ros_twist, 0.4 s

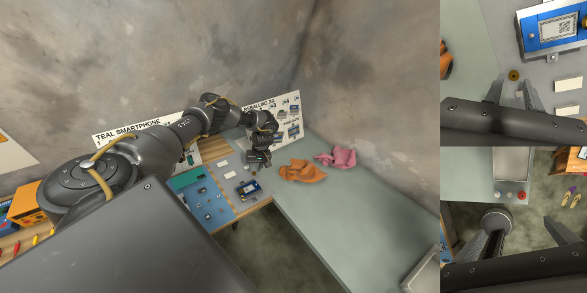R 460 -387 447, 0 0 -100, 0 -100 0, 110. L 603 316 45, 0 0 -100, -74 67 0, 36. Base. Head 46 44. Camera 107 59 717, 50 52 -70, 72 -70 0

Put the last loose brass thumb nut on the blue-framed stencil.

right_twist: {linear: {x: 0.000, y: 0.000, z: 0.000}, angular: {x: 0.00, y: 0.00, z: 0.00}}
right_gripper: {position: 0.110}
left_twist: {linear: {x: 0.001, y: 0.002, z: -0.064}, angular: {x: 0.01, y: -0.01, z: -0.11}}
left_gripper: {position: 0.036}
cmd_vel: {linear: {x: 0.000, y: 0.000}, angular: {z: 0.000}}
head: {pan: 0.00, tilt: 0.00}
